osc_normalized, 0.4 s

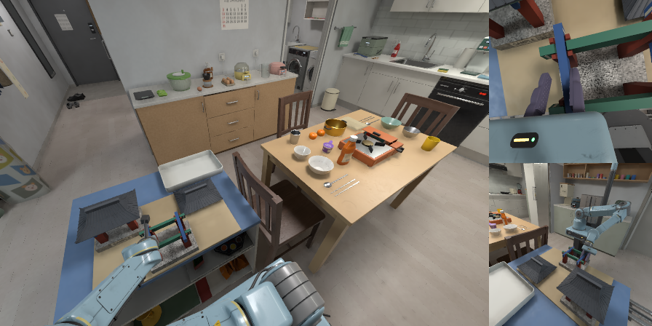R 496 277 129, 73 -1 -68, -2 -100 0, 31. Base. Camera 13 141 810, 66 -39 -65, -51 -86 0

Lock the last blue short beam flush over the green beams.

[0.007, -0.028, 0.029, -0.003, 0.009, 0.042, 0.11, 0.000, 0.000, 0.000]
